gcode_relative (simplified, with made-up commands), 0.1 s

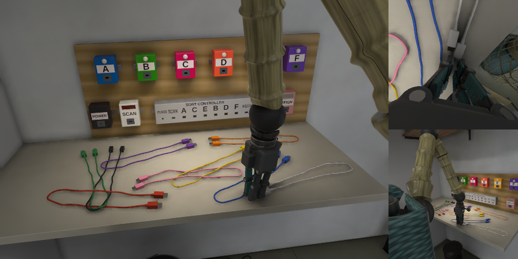R 265 -597 20, 7 3 -100, -46 89 0, 10. Base. Camera 386 39 527, 6 -89 -44, -100 -6 -3

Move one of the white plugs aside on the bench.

G91 G1 X0.8 Y0.4 Z10.0 A0.0 B0.0 C0.0 S0.0
